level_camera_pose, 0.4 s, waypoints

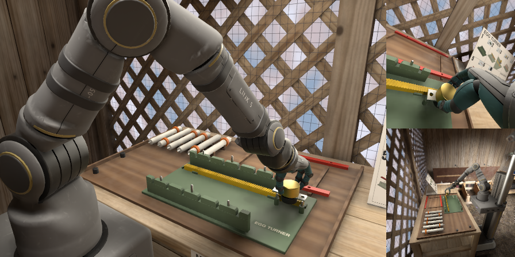R 211 362 593, 2 97 24, 90 -13 42, 35, tips 13 14 104, 18 62 105, 4 62 105. Base. Camera 1300, -1 34 94, 100 4 0
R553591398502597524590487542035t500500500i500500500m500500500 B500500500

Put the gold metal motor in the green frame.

R553594399504597523591487540021t500515497i499491498m500493498
